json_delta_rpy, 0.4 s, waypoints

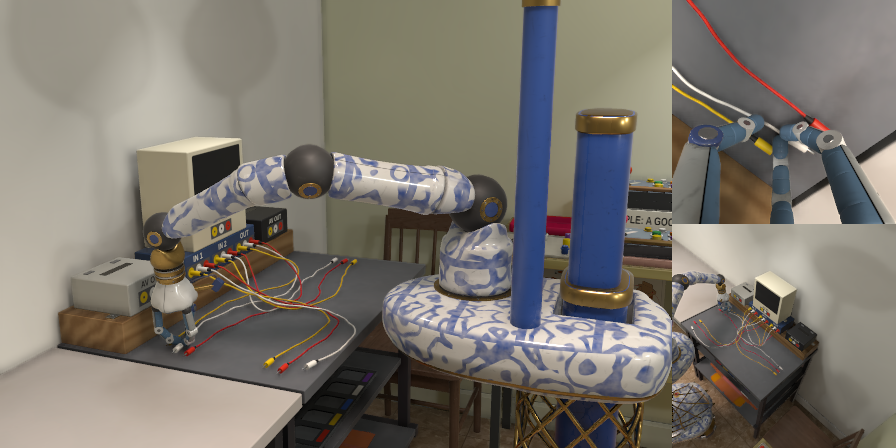R 625 196 14, 3 -17 -98, -15 97 -18, 16, tips 0 -34 147, 7 -1 143, -7 -1 143. Base. Camera -211 1329 608, 38 -89 -25, -92 -39 -2

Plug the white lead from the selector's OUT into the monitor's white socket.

{"arm": {"position": {"x": 0.1, "y": 0.0, "z": 5.4}, "grip": 0.10, "thumb": {"thumb_x": 0.0, "thumb_y": 0.2, "thumb_z": -0.6}, "index": {"index_x": -12.5, "index_y": -1.5, "index_z": -6.6}, "middle": {"middle_x": 11.9, "middle_y": -1.1, "middle_z": -6.3}}, "base": {"forward": 0.1, "left": 0.0, "turn_left": 0.0}}
